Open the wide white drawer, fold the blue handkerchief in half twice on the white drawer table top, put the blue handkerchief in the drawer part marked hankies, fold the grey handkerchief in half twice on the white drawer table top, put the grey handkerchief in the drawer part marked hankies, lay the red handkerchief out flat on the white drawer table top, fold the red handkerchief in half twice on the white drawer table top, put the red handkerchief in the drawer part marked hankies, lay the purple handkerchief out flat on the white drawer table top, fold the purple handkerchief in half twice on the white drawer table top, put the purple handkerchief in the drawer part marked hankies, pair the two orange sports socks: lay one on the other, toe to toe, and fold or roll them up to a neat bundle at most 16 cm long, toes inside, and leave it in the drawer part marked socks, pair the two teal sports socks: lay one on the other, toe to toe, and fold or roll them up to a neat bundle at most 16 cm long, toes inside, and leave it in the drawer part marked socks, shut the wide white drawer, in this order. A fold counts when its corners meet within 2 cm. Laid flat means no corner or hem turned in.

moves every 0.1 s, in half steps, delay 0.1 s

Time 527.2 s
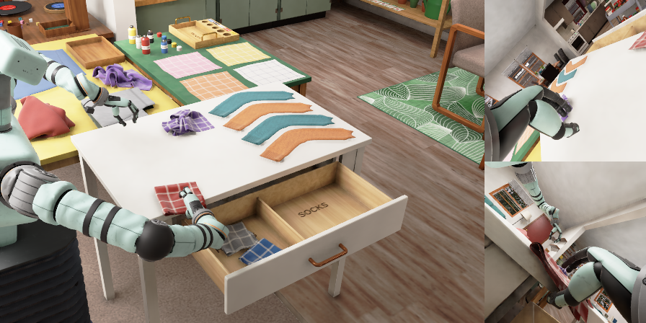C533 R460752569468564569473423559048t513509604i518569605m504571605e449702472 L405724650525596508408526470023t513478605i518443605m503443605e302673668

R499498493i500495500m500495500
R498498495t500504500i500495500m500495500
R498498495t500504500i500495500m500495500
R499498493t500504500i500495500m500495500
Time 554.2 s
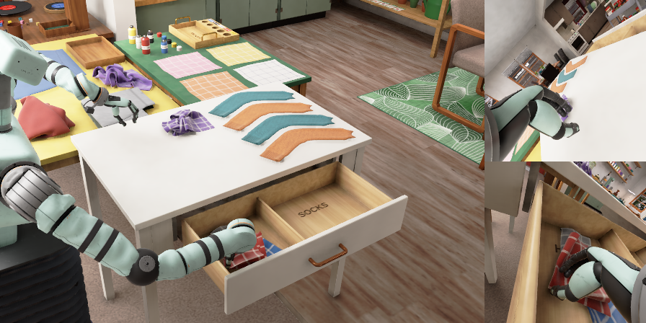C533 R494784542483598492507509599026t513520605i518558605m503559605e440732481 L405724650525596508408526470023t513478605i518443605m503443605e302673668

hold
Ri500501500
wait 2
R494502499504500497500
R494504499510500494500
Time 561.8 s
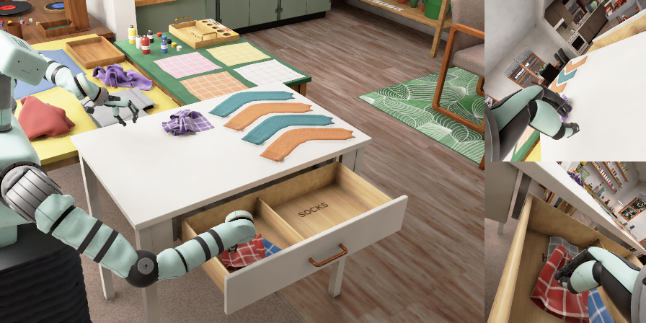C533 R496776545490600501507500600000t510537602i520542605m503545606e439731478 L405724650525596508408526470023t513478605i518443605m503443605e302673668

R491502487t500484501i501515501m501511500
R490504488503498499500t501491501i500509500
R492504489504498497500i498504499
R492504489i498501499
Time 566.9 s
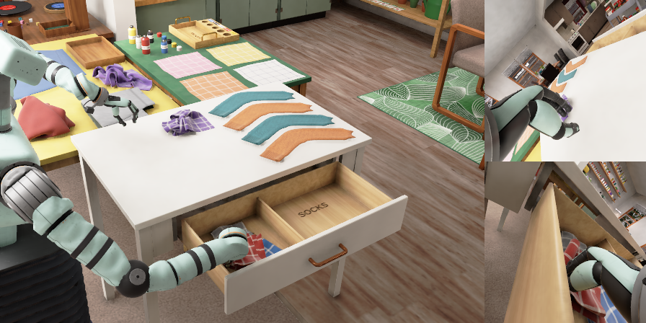C533 R494785543495600505503495600000t512532606i519539605m504543605e435736476 L405724650525596508408526470023t513478605i518443605m503443605e302673668

R499482502
R499480502500502500500
R499482502
R498484504498504499500
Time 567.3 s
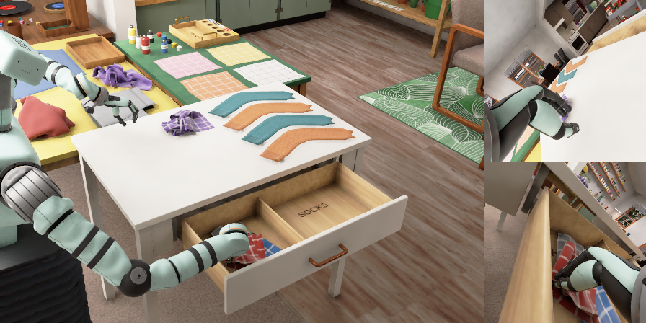C533 R494781543495600505504495600000t511532606i519539604m504543605e436735475 L405724650525596508408526470023t513478605i518443605m503443605e302673668

R500484504497506501500
R500484504497506501500
R500484504497506501500
R502484505497508501500
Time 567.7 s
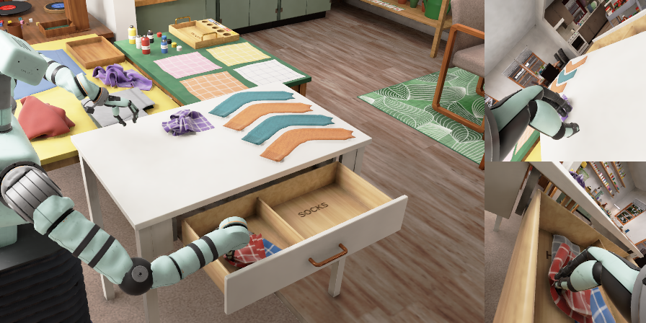C533 R495778545495600503508497600000t511532606i519539604m504543605e436734475 L405724650525596508408526470023t513478605i518443605m503443605e302673668

R501484507497506501500
R499488506498504499500
R499492502498504499500
R498496499
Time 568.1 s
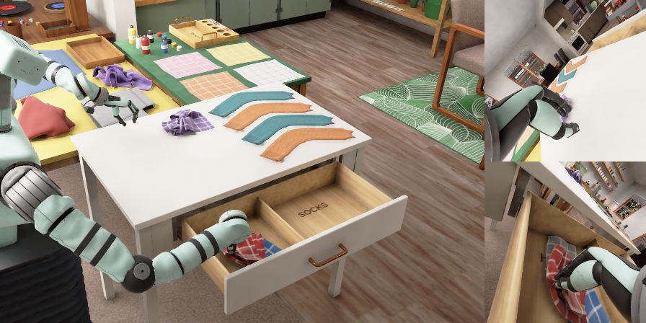C533 R496775546495600501513499599000t511532606i519539604m504543605e438732476 L405724650525596508408526470023t513478605i518443605m503443605e302673668

hold
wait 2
R499494502500502500500
R501486507499506497500
R502478510499510497500
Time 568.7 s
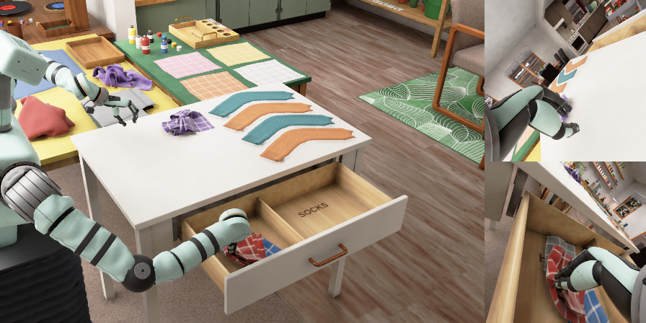C533 R496774546495600501513500599000t511532606i519539604m504543605e438732476 L405724650525596508408526470023t513478605i518443605m503443605e302673668

R504472511499510497500e513496536
R505470512499510497500e513494538
R504470513500512496500
R505470512500512496500
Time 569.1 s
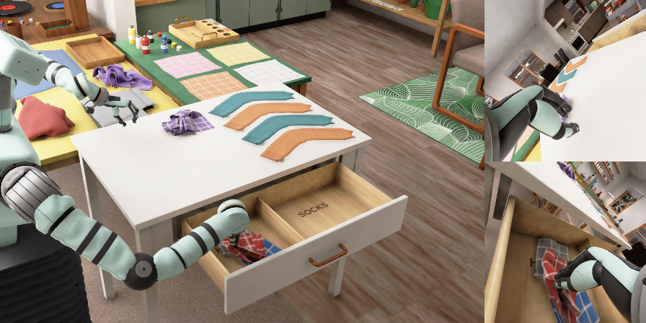C533 R498769549497600500520500598000t511532606i519539604m504543605e439732478 L405724650525596508408526470023t513478605i518443605m503443605e302673668

R505470512499512497500
R505470512499510497500
R506470510501510498500
R507470513501510498500
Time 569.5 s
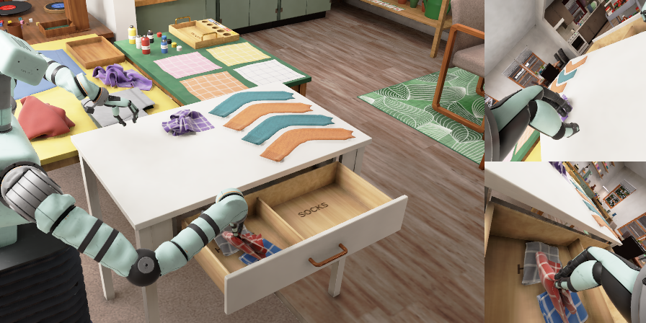C533 R500762552499600500529501596000t511532606i519539604m504543605e441729479 L405724650525596508408526470023t513478605i518443605m503443605e302673668

R509470513500510500500
R507470513500508500500
R508468511501508498500
R506468510501510498500
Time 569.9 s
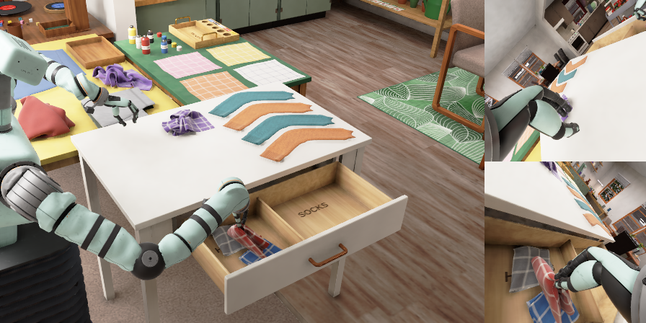C533 R502755555500600500535500594000t511532605i519539604m504543605e443726481 L405724650525596508408526470023t513478605i518443605m503443605e302673668

R504470506500510500500
R501468503502508501500
R500468500502506501500
R499468497500506500500
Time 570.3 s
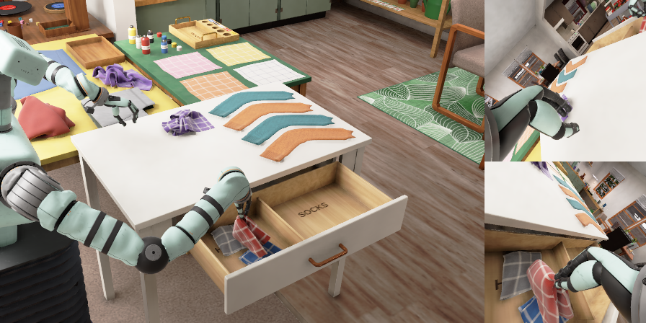C533 R504747558500600500542500591000t511532605i519539604m504543605e445722483 L405724650525596508408526470023t513478605i518443605m503443605e302673668

R497466496500506500500
R497466496500504500500
R497466496500504500500
R497466496500506500500
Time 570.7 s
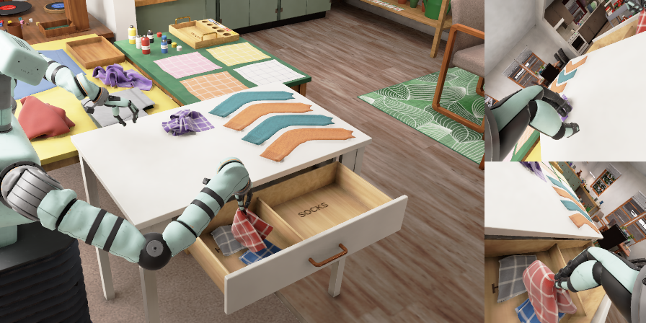C533 R504741557500600500545500589000t511532605i519539604m504543605e447720483 L405724650525596508408526470023t513478605i518443605m503443605e302673668

R497468496
R497474496501504498500
R497480496
hold
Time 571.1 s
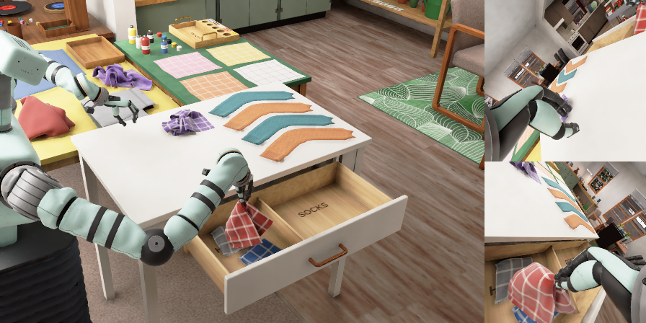C533 R504734557500600500548500588000t511532605i519539604m504543605e448716482 L405724650525596508408526470023t513478605i518443605m503443605e302673668

hold
hold
hold
hold
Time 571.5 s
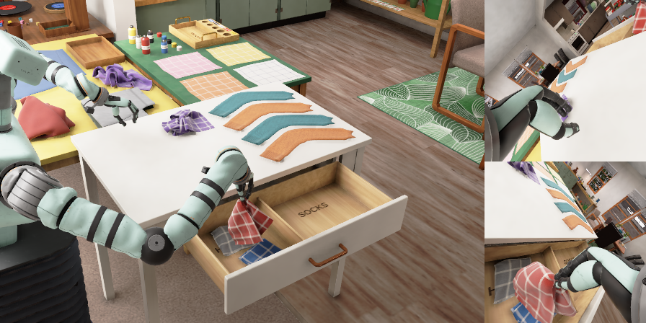C533 R505733557500600500548500588000t511532605i519539604m504543605e448716482 L405724650525596508408526470023t513478605i518443605m503443605e302673668

hold
hold
hold
hold
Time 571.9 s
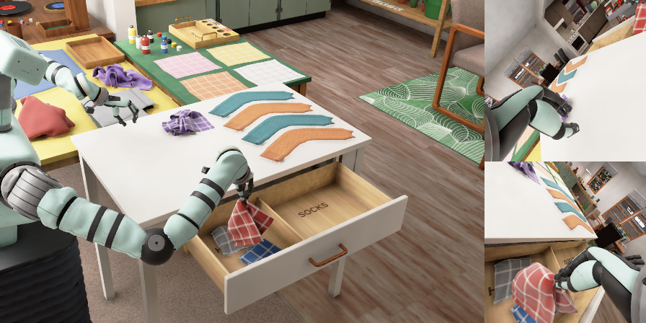C533 R505733557500600500548500588000t511532605i519539604m504543605e448716482 L405724650525596508408526470023t513478605i518443605m503443605e302673668

hold
hold
hold
hold
